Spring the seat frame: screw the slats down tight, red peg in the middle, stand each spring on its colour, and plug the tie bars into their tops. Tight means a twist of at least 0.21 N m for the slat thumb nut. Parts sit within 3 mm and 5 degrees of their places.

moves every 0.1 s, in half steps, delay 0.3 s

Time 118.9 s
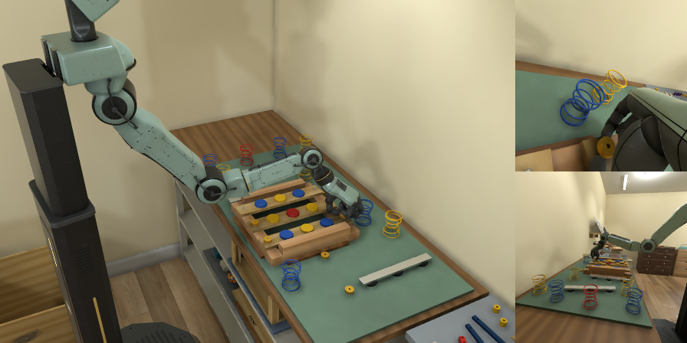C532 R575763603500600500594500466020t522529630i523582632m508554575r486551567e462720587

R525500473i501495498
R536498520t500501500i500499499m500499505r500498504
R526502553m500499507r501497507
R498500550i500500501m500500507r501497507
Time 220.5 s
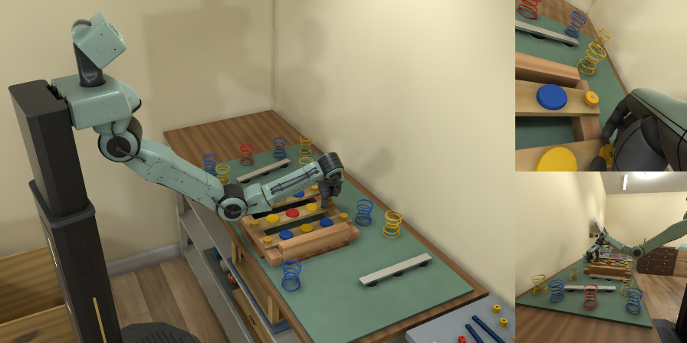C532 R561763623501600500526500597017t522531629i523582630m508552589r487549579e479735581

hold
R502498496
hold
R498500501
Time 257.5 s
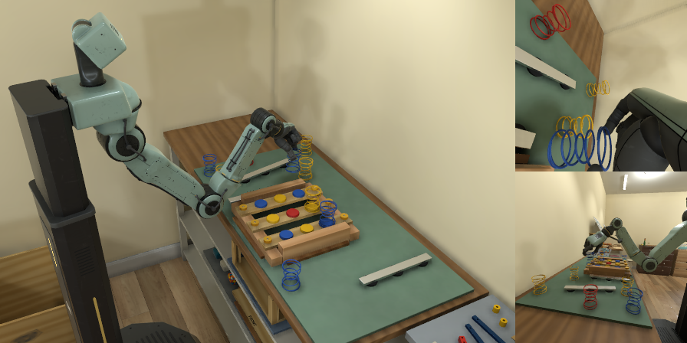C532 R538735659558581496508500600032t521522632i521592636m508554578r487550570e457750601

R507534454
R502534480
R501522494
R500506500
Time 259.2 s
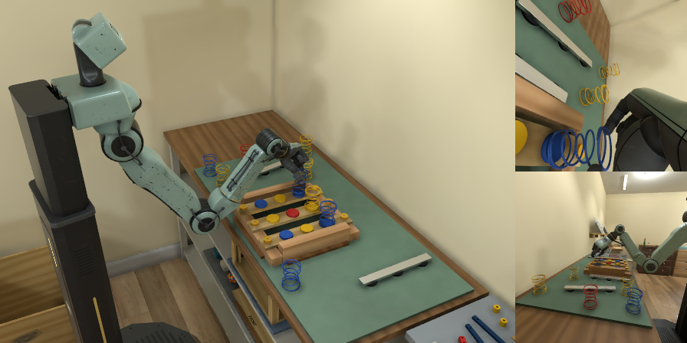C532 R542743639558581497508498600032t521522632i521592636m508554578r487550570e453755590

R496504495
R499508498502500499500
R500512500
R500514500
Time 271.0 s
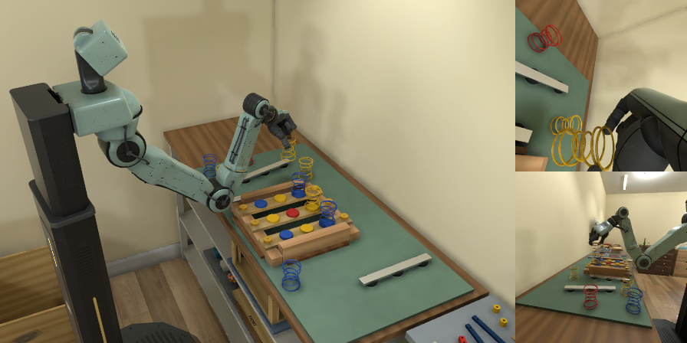C532 R531719658557582495508500600032t521521633i522590633m508553578r487550569e464744608

Re476486486
Re476484486
Re476482486
Re476482486
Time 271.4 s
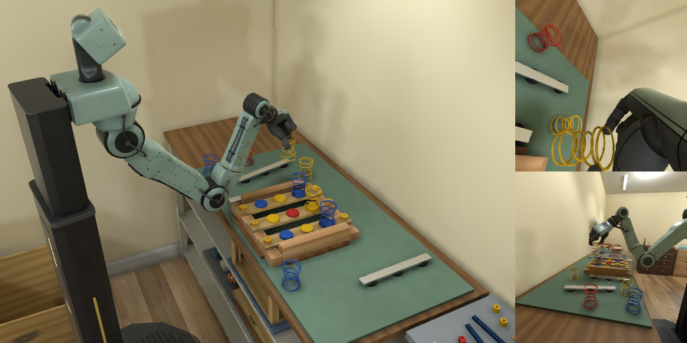C532 R531719658557582495508500600032t521521633i522590633m508553578r487550569e459741606

Re476482486
Re476480486
Re476478486
Re476478486
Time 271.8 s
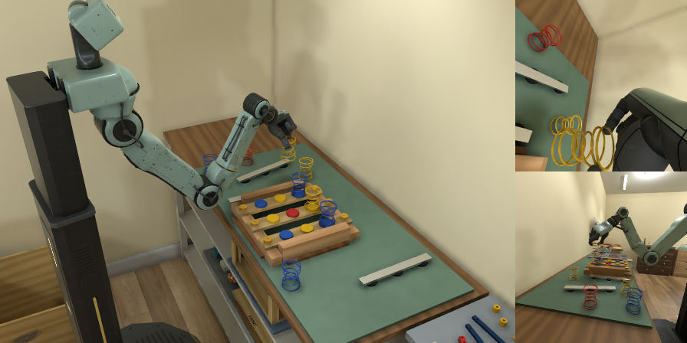C532 R531720658557582495508500600032t521521633i522590633m508553578r487550569e454737603

Re477478487
Re480480488
Re483482491
R500498500e487486493
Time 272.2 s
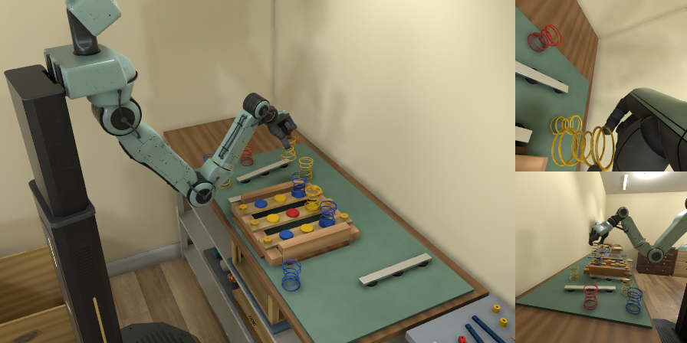C532 R531720658557582495508500600032t521521633i522590633m508553578r487550569e449732600

Re491488495
hold
Re496494498
hold
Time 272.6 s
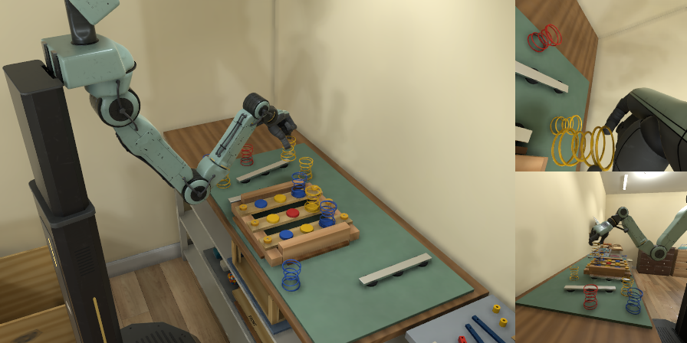C532 R531720658557582495508500600032t521521633i522590633m508553578r487550569e446728598

hold
hold
hold
R492492476
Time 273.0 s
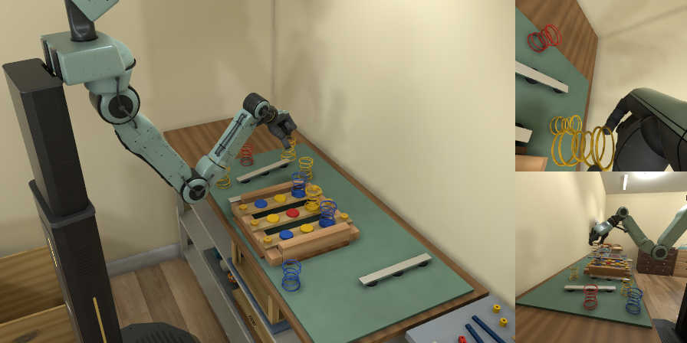C532 R531720658557582495508500600032t521521633i522590633m508553578r487550569e446727598

R485488451
R480488432
R476494420
R475508416
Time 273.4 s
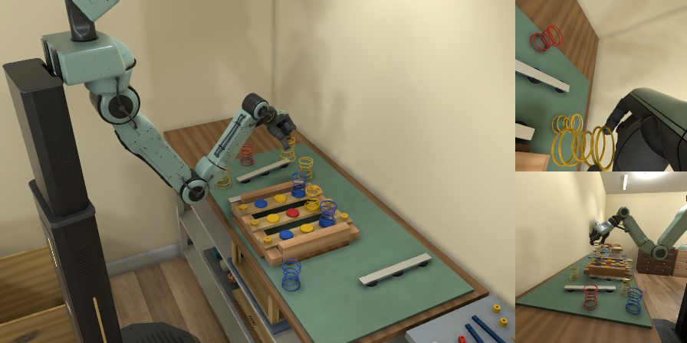C532 R530718653557582495508500600032t521521633i522590633m508553578r487550569e445728595

R476524420
R481548436
R489570456
R493582478
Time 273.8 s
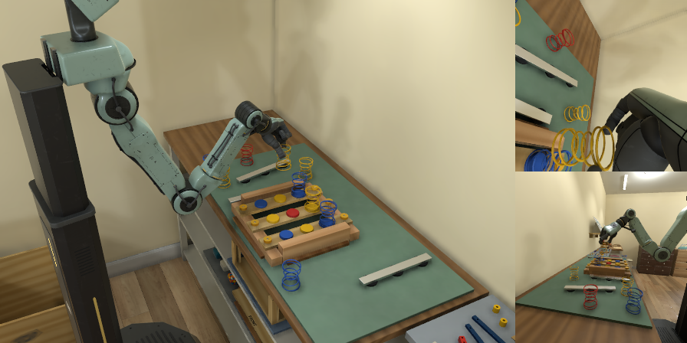C532 R524720635557582496508499600032t521521633i522590633m508553578r487550569e438733586

R497580492
R499566498
R499546498
R499522498
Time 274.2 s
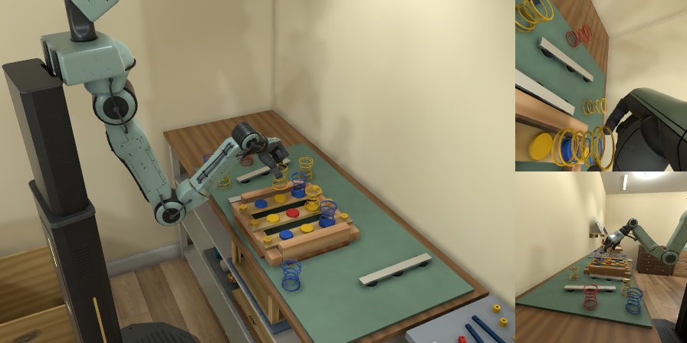C532 R522737629557582496508500600032t521521633i522590633m508553578r487550569e426738580

R500506500
hold
hold
R503504500500500503500
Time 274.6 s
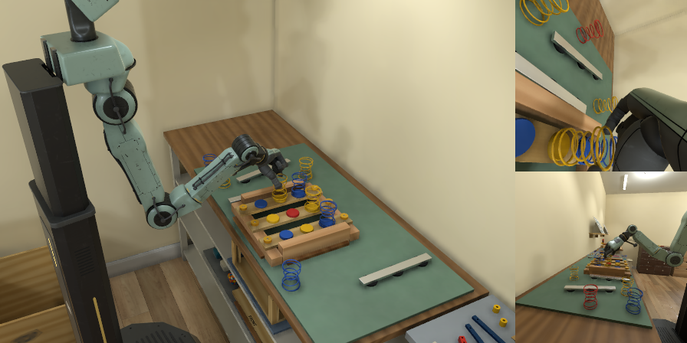C532 R522743629557582495508500600032t521521633i522590633m508553578r487550569e422738578

R507508502501500507500
R506510501499500506500
R503512500
R498514501
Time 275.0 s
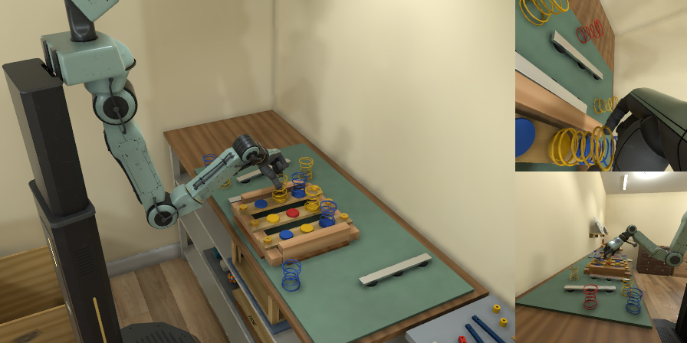C532 R523744629555583495508500600032t521521633i522590633m508553578r487550569e424738579

R498512501
hold
hold
hold
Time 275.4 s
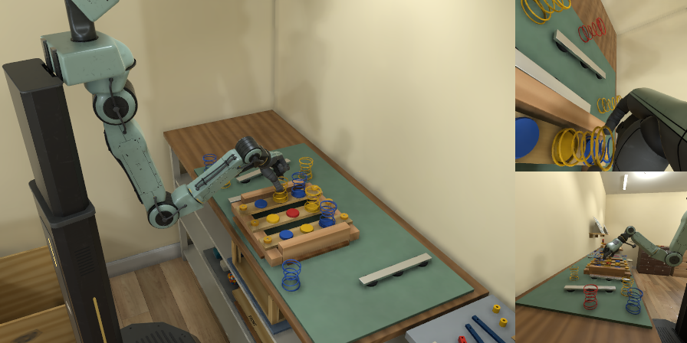C532 R523747629554584495508501600032t521521633i522590633m508553578r487550569e423738579

Rt501502500i500498499
Rt500499500i500499500
Rt500499501i500501501
R500498500t498499502i500501502
R500484500i499501503
R498466501t498500503i499501504
R494444505501498502500t497495509i499503508m500500501r500500501
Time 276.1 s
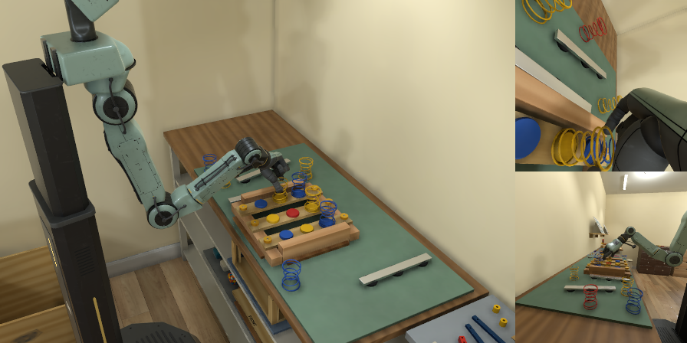C532 R523747629554584495508501600034t521519634i522591634m508553578r487550569e423738579

R484430512500496503500t499493512i499510515m500499506r500499505
R467436526499494506500t499492510i499507511m500500507r500499507
R449452539501492507500t501495505i500505505m500500507r500499507
R434474551500488510500t503498501i500502500m500500506r500499505
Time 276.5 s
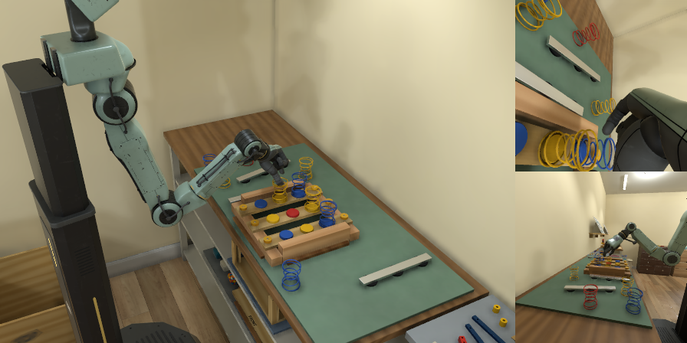C532 R522736630554584496507500600042t518514644i520597645m508553579r487550571e428737581

R426492558500486510500t503499501r500499503
R424510559501486512500t502498500m500500503r500500502
R424520559501486512500t499499500
R424526559499486511500r500500501
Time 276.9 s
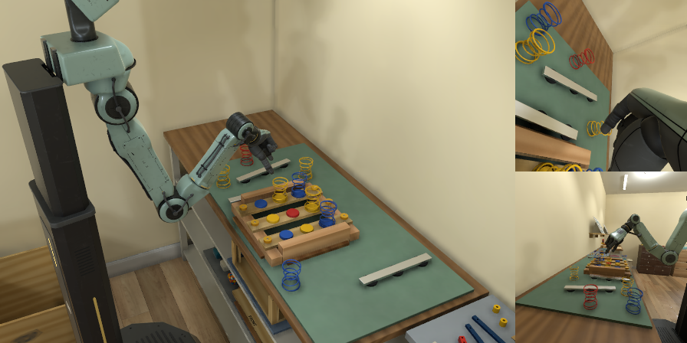C532 R508729641549587500498501600049t521510649i520603650m508553588r487548578e429736585

R426528558499486511500
R426530558501486512500
R426530558501486512500
R427530556499486511500
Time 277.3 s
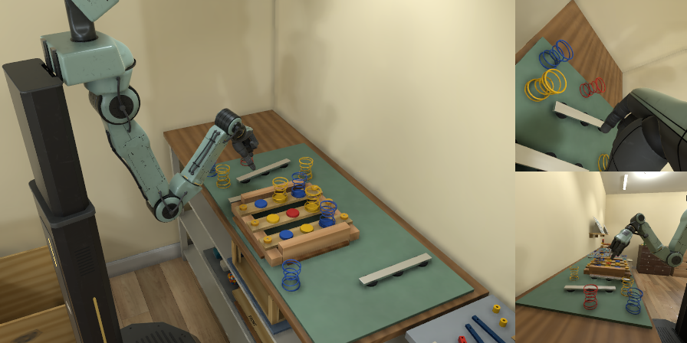C532 R491735654541591504488501599050t520509649i520603650m508553589r487548580e423738586

R429534555499486511500
R438542548500488510500
R451548538501492507500
R470544523501494504500
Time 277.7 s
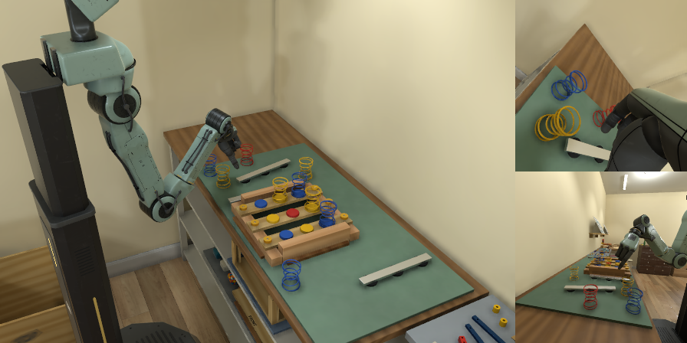C532 R474742667533594507478501598050t520509649i520603650m508553589r487548580e418738587

R487536510
R498520501
hold
R500500500
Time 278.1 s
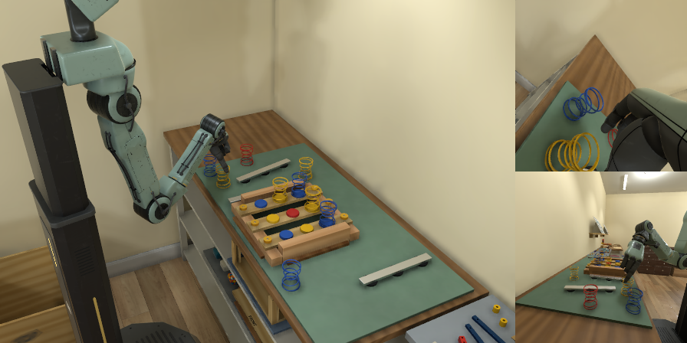C532 R466751673530595508473501596050t520509649i520603650m508553589r487548580e413739585

R500500500
R500502500t500502499i500498500
R502516499t500506494i500495495
R502528499t500506492
R500526500t500504493i500495492
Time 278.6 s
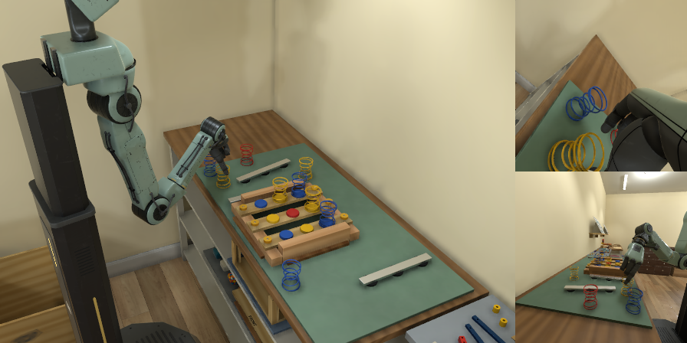C532 R466752673530595508473500596050t520509649i520603650m508553589r487548580e413739585

R500518500t500502495i501496492
R500510500t501505491i501496492
Rt501506490i501496492
Rt501505491i501496492
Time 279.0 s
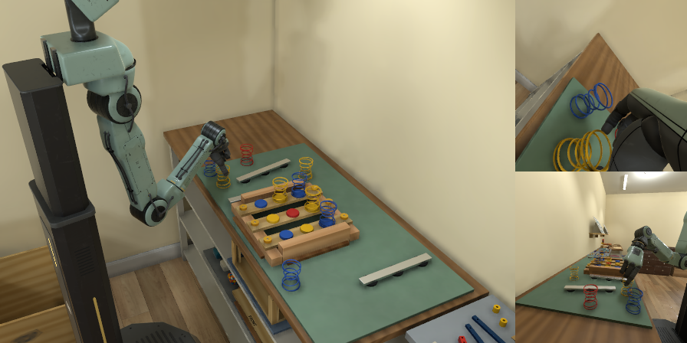C532 R467757673530595508473500596039t520516641i520596643m508553589r487548580e411740583

R500500500t500502498i500499498
Rt500501502i500498502m500500499r500500499
Rt500502503i500497503m500499496r500500496
hold
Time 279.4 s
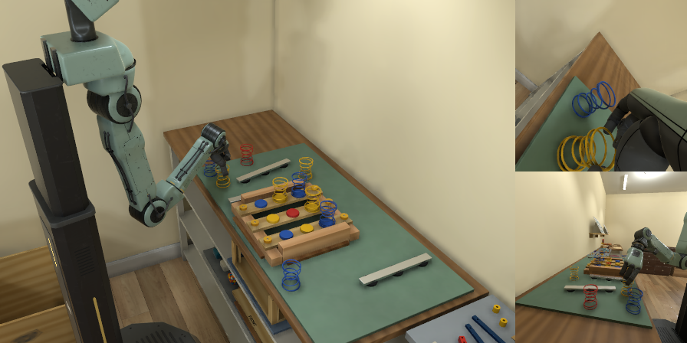C532 R467758673530595508473500596031t521522630i521592632m508553589r487548580e411740582

Rt500504499i501497499m500500496r500500496
R500496500m500500496r500500497
R500482500m500500496r500500497
R500464497500502500500i500497499m500500496r500500497
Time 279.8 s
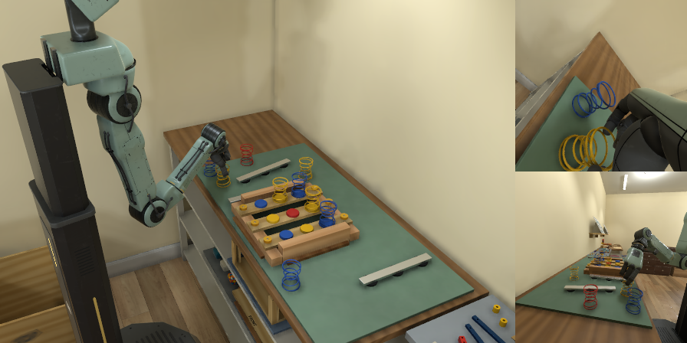C532 R467758673530595508473500596031t521522633i521591635m508552586r487548576e411740582

R507444489500504500500m500500496r500501497
R516430478500510500500
R527432456500518500500m500501498r500501498
R539442437498524501500
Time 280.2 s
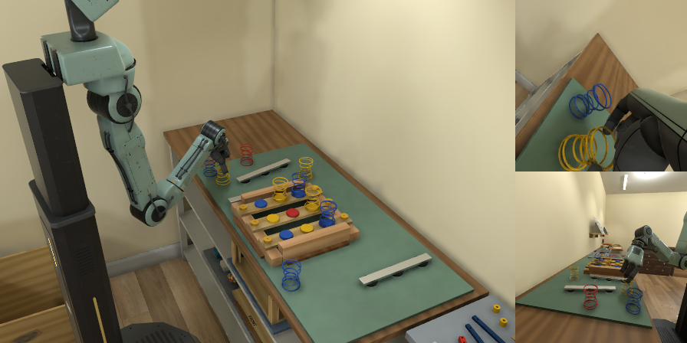C532 R467752672530595508474500597030t521522632i521591635m508552581r487548572e413739585

R548458425498530501500r500502499
R553474418500534500500
R553488416500536500500
R554494413497536500500
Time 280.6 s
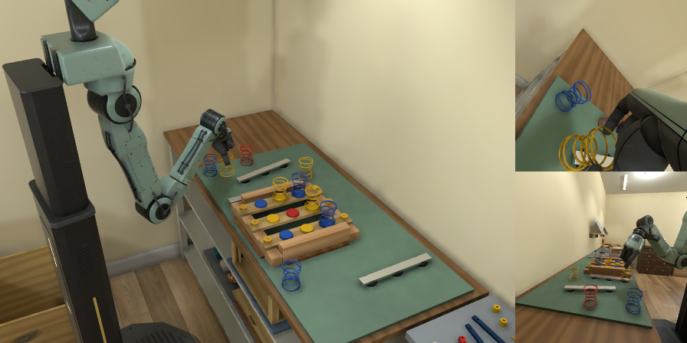C532 R474738661531595504489499599030t521522632i521591635m508553578r487550570e417739585

R554496413497536500500
R555500414497536500500
R557500413497536500500
R555498412497536500500
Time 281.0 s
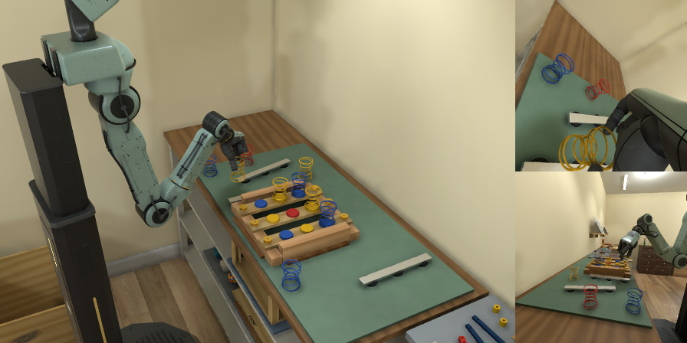C532 R485736642530595496515499599030t521522632i521591635m508553578r487551570e416739580

R554498413499536498500
R555500414499536498500
R557502413497536500500
R555504414497534500500
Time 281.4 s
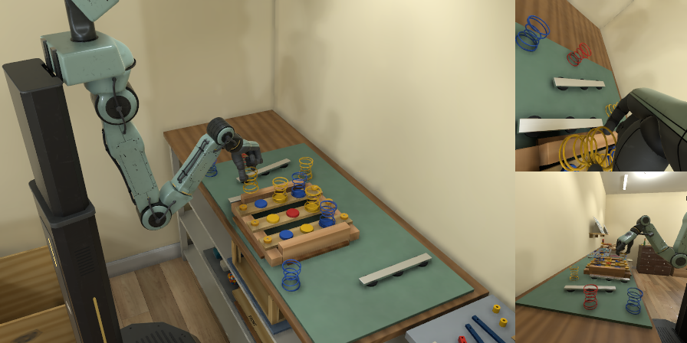C532 R497735623528595488541500591030t521522632i521591635m508553578r487551570e417739577

R548514425497530500500
R539526442499524498500
R523532464499516498500
R509534485
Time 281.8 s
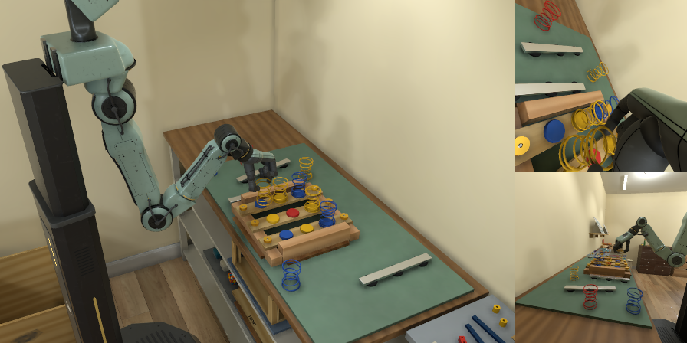C532 R509736604523595481563500578030t521522632i521591635m508553578r487551570e420739575

R502522496
hold
R502500499
hold
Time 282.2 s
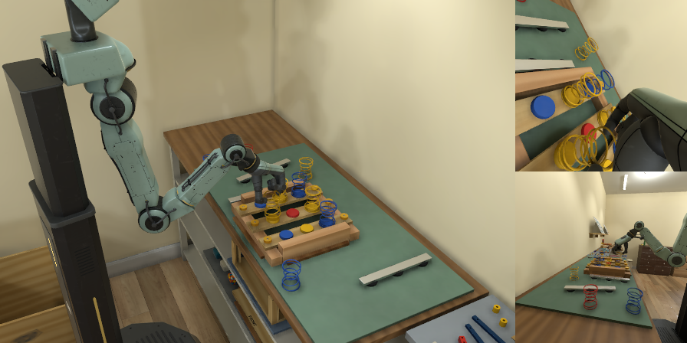C532 R513742597521595479570500571030t521522632i521591635m508553578r487551570e417740574

hold
R503500500500500503500
R504500502499500506500
R507498502498500507500
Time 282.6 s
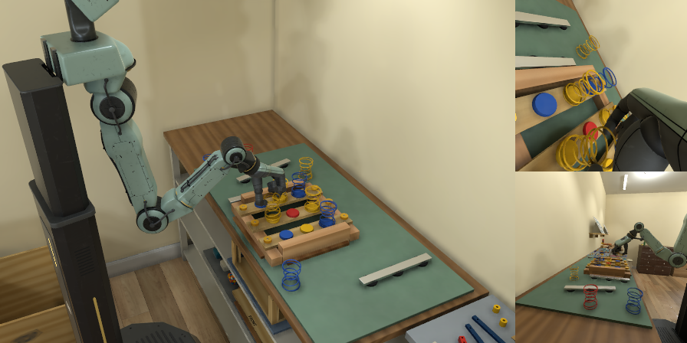C532 R513743597522595479570500571030t521522632i521591635m508553578r487551570e416740574

R507500502498500507500
R504506502499500506500
R500512500
R500512500
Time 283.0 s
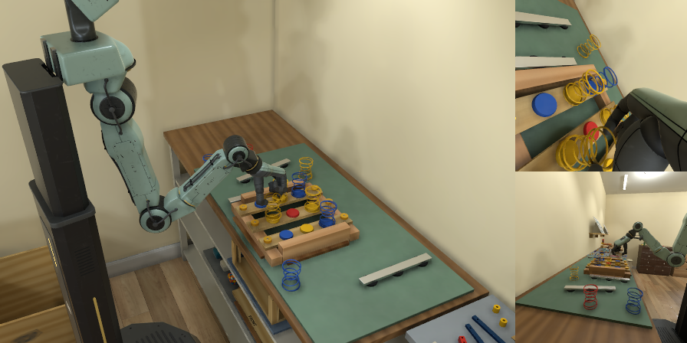C532 R514743597518596477570504571030t521522632i521591635m508553578r487551570e421739575

R498514501
R498514501
R500512500
hold
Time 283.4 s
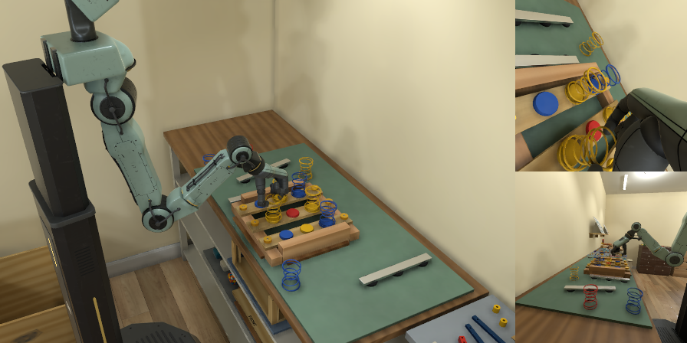C532 R515745597516596477570505571030t521522632i521591635m508553578r487551570e420739575

hold
Rt500502499i500498499
Rt500501500i500499500
Rt500500501i500500501
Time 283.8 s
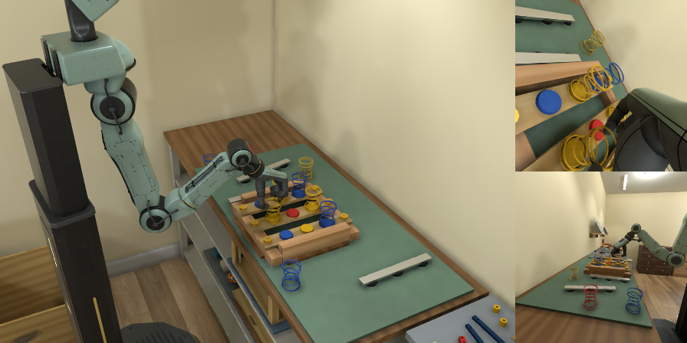C532 R515747597516596477570505571031t521522632i521591634m508553578r487551570e419739575

R500498500t500499502i500501502
R500484500i499501503
R498466504500502500500t498500502i499501503
R491452517503506500500t497497507i499503506
R479448534505508504500t498492512i499506511m500499503r500499503
R464458555508514507500t500491512i500509511m500499507r500498506
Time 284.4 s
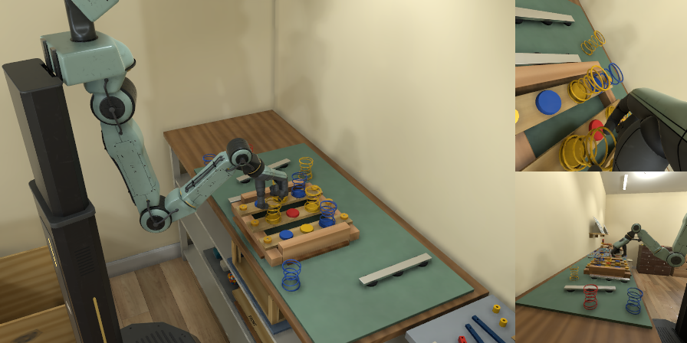C532 R514745597516596477570505571033t521521634i520593637m508553578r487551570e421739575

R454474574510520510500t501493507i500506506m500499508r500499506
R448492580512522509500t503496503i500503502m500500507r500499506
R445504583513522507500m500500505r500499504
R444508584515522509500t502498501r500499503
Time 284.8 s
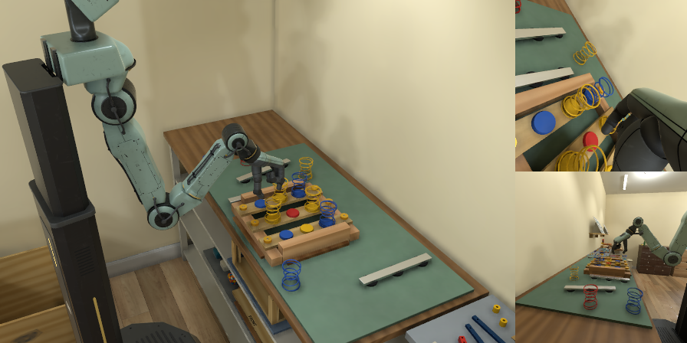C532 R508735607512597481576504565046t519512647i519602649m508552583r487550574e424738579

R445510583515522509500t499499500
R447510584515522506500t498499500
R447512584515522506500
R445512583515522506500
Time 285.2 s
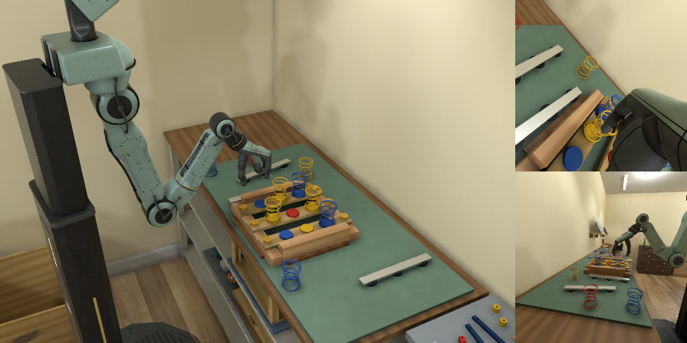C532 R496736626503599489586503551049t521509649i519604650m508552589r487549579e419739583

R445510583516522505500
R445510583516522505500
R444510584515522503500
R444510584515522503500
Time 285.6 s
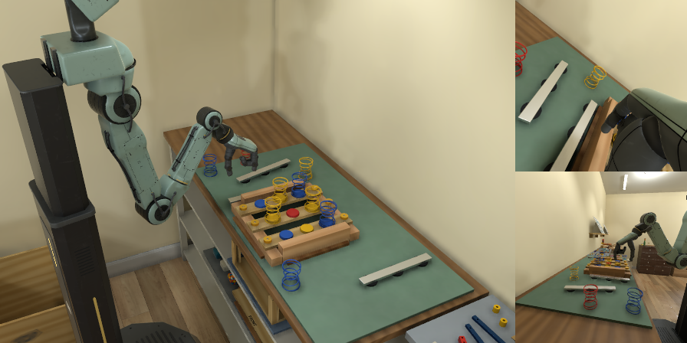C532 R483738645498600500593502535050t520509649i519604650m508552589r487549579e414739586

R442512583517522502500
R444512581517522502500
R444510581517522502500
R444512584517522502500
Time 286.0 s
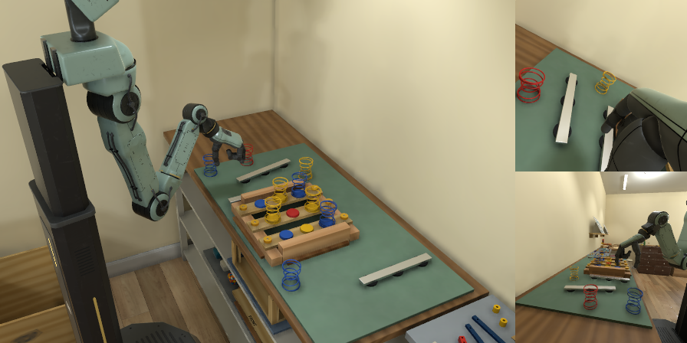C532 R471740664497599512598501519050t520509649i519604650m508552589r487549579e411739590

R444516581516520501500
R451524571514518499500
R460534556512516499500
R476538534507508499500
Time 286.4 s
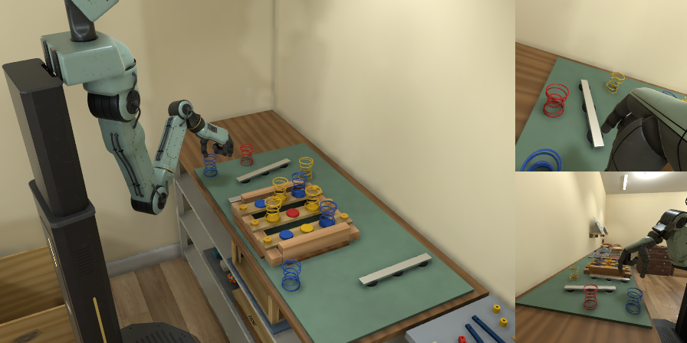C532 R458743683499597524600501502050t520509649i519603650m508552589r487549579e409737598

R491534515504502502500
R498520501
R499506498
R500500500
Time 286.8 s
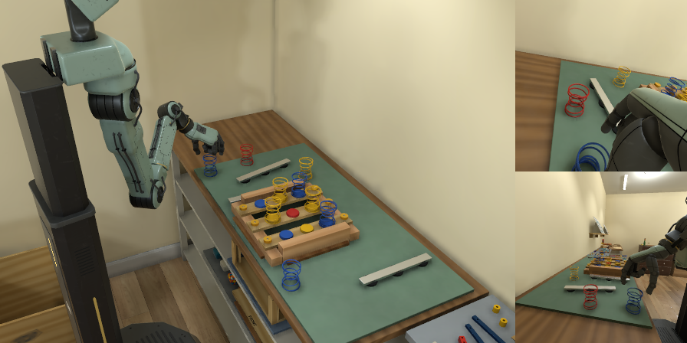C532 R451751694503595530600500492050t520509649i519603650m508552589r487549579e406737599

hold
hold
hold
R500514497t500504497i500498499
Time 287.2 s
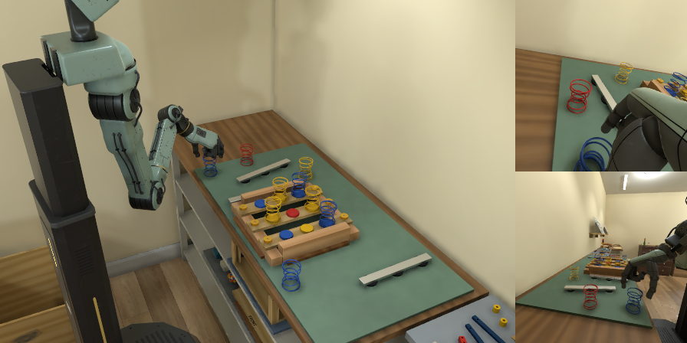C532 R451752694502595531600500492050t520509649i519603650m508552589r487549579e406737599

R500528497t500507491i500496496
R500528497t500506492i500495494
R502520499i500495492
R500510500t501503494i501496492
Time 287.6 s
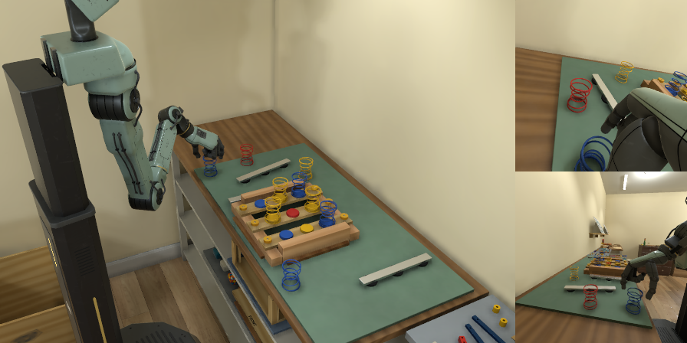C532 R451755694502595531600501492044t520513646i519601649m508552589r487549579e406737597

R500504500t502506490i501496492
Rt502506490i502496492
Rt501505493i502496492
Rt499500501i500500501
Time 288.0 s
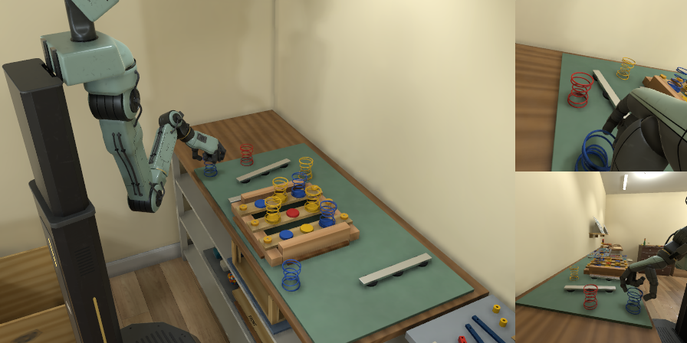C532 R451758694502595531600501492035t521519636i520594638m508552589r487549579e406738596

Rt499501503i499498503m500500498r500500499
Rt499502502i499496503m500500496r500500496
Ri500495499
R500496500t501503499m500500496r500500496
